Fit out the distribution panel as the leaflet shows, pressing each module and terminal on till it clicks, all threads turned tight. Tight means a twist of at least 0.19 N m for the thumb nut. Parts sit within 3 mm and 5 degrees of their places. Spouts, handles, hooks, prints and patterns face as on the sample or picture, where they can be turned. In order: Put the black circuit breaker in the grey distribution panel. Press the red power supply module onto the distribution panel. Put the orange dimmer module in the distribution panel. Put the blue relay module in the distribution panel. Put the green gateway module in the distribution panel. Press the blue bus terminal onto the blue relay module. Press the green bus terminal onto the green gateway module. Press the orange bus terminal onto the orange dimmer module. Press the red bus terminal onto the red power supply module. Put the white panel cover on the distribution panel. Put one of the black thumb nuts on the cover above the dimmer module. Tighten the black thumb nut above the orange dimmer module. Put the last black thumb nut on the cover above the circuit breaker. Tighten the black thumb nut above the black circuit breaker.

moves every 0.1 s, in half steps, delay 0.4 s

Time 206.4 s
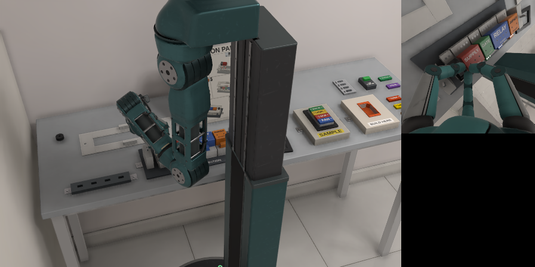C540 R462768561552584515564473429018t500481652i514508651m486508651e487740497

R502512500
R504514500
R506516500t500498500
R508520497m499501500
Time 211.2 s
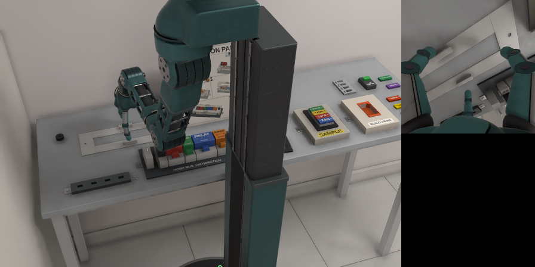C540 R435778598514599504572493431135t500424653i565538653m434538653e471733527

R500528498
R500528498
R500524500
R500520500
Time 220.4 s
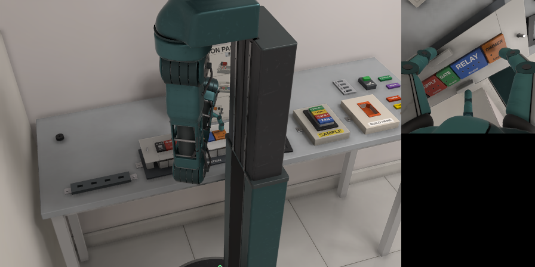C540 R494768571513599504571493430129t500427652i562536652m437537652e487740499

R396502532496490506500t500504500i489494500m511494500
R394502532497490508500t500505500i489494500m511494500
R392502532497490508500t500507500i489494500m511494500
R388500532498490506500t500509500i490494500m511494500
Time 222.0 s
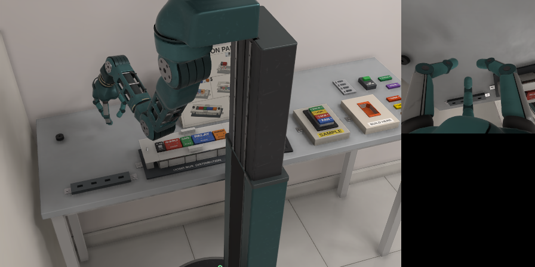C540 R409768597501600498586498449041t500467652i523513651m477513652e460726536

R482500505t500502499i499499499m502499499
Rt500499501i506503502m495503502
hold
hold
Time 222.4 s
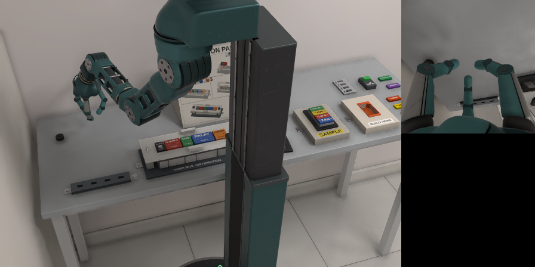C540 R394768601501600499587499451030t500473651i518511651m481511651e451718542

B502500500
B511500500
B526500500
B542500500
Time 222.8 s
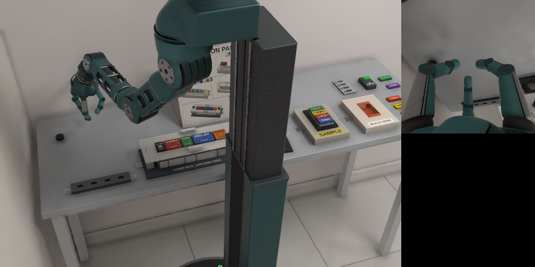C540 R394768602500600500587500451038t500472652i524514653m477514652e451718542

B552500500
B554500500
B548500500
B535500500
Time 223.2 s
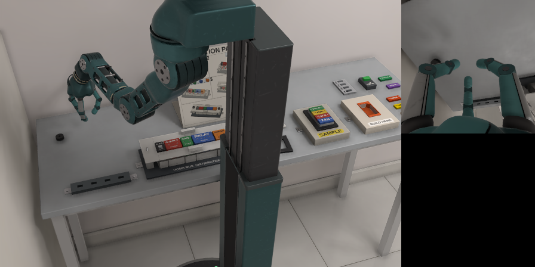C540 R387768600499600500587501451039t500472652i524514653m476514653e442718540

B518500500
hold
hold
hold
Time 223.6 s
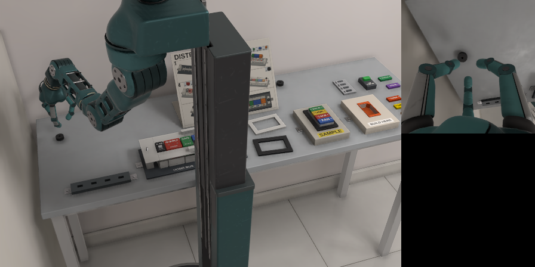C540 R365769593501600500587499451039t500472652i524514653m476514653e423718534

hold
hold
hold
hold
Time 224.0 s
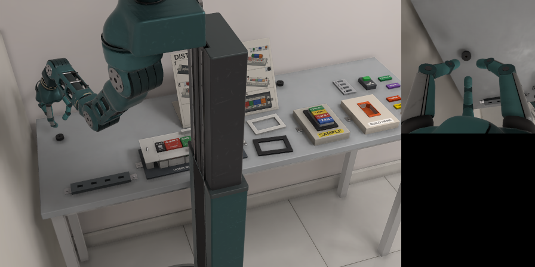C540 R366768594500600500587500451039t500472652i524514653m476514653e422718534

hold
hold
hold
R498512498
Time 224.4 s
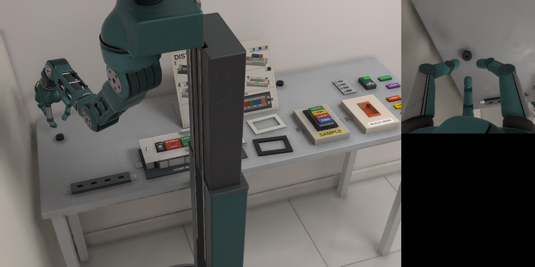C540 R365768593500600500587500451039t500472652i524514653m476514653e422718534

R498526498
R500542498
R500548500
R500542500
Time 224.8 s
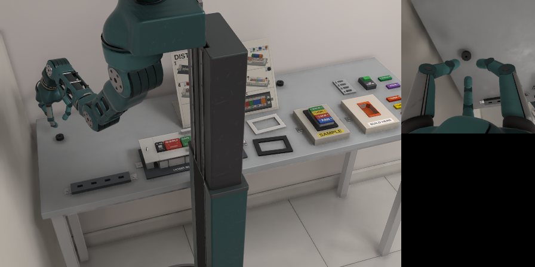C540 R365769593500600500587500451039t500472652i524514653m476514653e422718534

R500530500
R500514500
hold
R500500500
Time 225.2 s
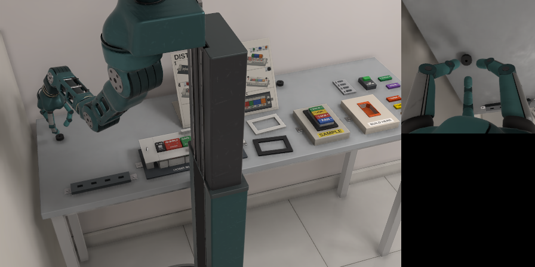C540 R365778593500600500587500451039t500472652i524514653m476514653e422718534

hold
R500502498
R496510498
R494520496
R494526494
R496528496
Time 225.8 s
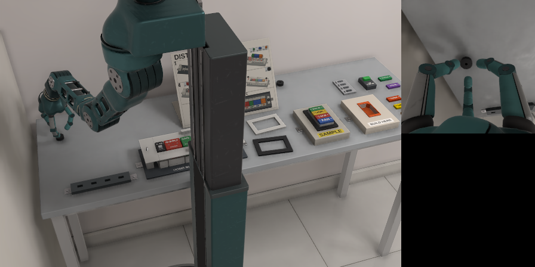C540 R365780593500600500587500451039t500472652i524514653m476514653e422718533

R498526498
R500520500
R500512500
hold
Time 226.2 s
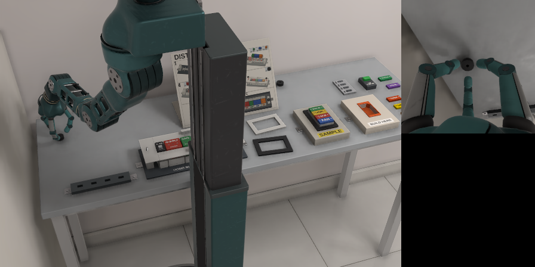C540 R364784592500600500587500451039t500472652i524514653m476514653e421717534

hold
hold
Rt500505500i495497500m504497500
hold
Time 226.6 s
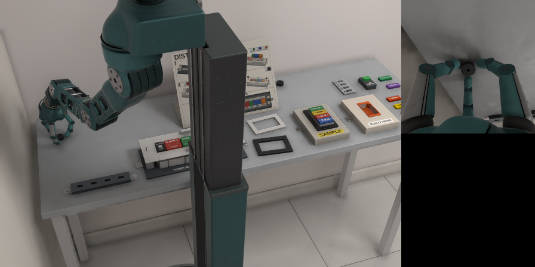C540 R364788592500600500587500451039t500472652i524514653m476514653e421717534

Rt500505500i495497500m505497500
Rt500505500i495497500m505497500
Rt500505500i495497500m505497500
Rt500501500i499499500m505497500
Rt500503498i495497497m504498497
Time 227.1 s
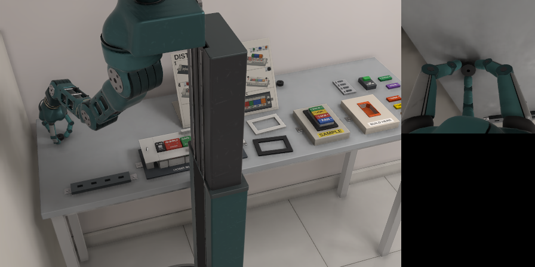C540 R364787592500600500587500451029t500477652i520511653m480512653e421717534

Rt500506497i491495495m508495495
Rt500510495i487493493m511494493
Rt500509496m511494495
hold
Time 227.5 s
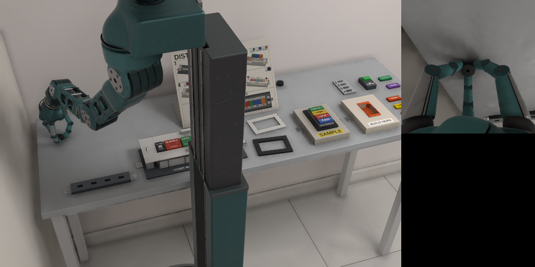C540 R364787592500600500587500451025t500479653i518511653m482510653e421717534

Ri489493495
hold
hold
R500482500
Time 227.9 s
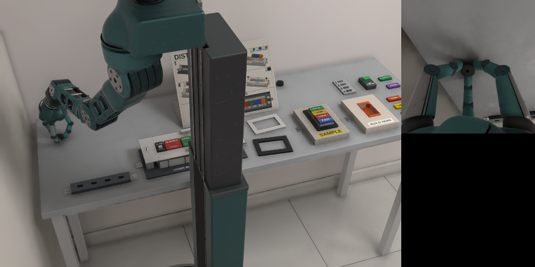C540 R364788592500600500587500451023t500480652i517510652m483510652e421717534

R500462500
R500438500
R504422498
R517420485500494500500
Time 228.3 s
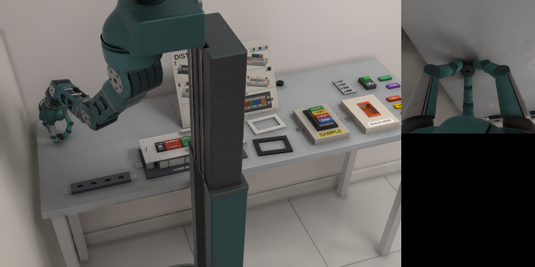C540 R364786592500600500587500452023t500480652i517510652m483510652e421717534

R534434469500484498500
R558458448498474498500
R577480430496464498500
R590492419496460498500
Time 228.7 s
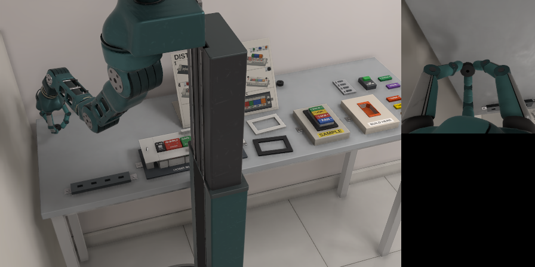C540 R365772591500600500588501453023t500480652i517510652m483510652e423719532

R590490417498458498500
R590490419498458500500
R588490419498458500500
R590490419498460500500
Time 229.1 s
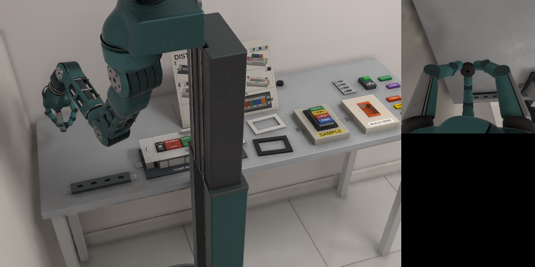C540 R379766578500600499596500473023t500480652i517510652m483510652e433729523

R588490419500460498500
R581490428500464498500
R569492437500468500500
R551494454498476500500i490493494m510493495
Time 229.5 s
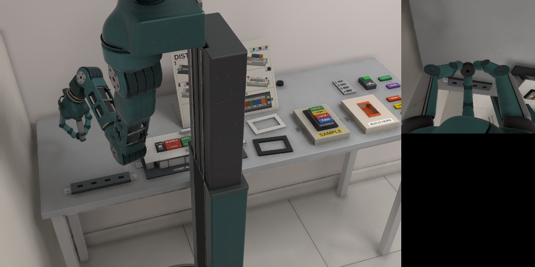C540 R397763562500600500600500502023t500480652i517510652m483510652e445736512

R532498470498484498500i490493494m509493495
R515500487500492498500i490493494m509493495
Ri490493495m509493495
R500500500i490493495m509493495
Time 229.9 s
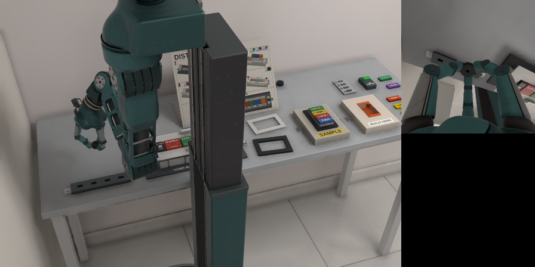C540 R411761549499600501597500524023t500480652i517510652m483510652e452739502

R500500500498500500500i490493495m509493495
Ri490493495m509493495
R500500500i490492495m509493495
Ri490492495m509493495
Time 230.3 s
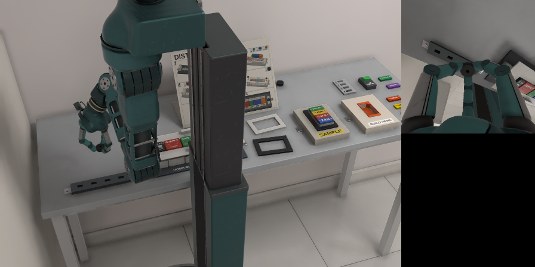C540 R413761547500600501596500527023t500480652i517510652m483510652e453739500

Ri490492495m509493495 B495500500
Ri490492495m509493495 B488500500
Ri490492495m509493495 B478500500
Ri490492495m509493495 B469500500
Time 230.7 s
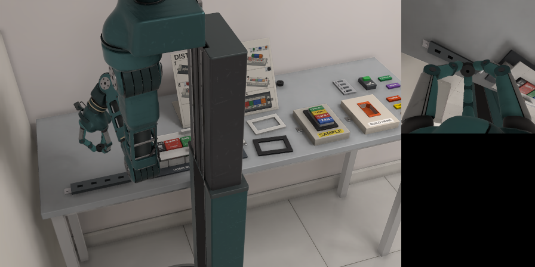C540 R413761547500600500596500527023t500480652i517510652m483510652e453739501

Ri490492495m509493495 B459500500
Ri490492495m509493495 B451500499
Ri490492495m509493495 B445500499
Ri490492495m509493495 B439500499
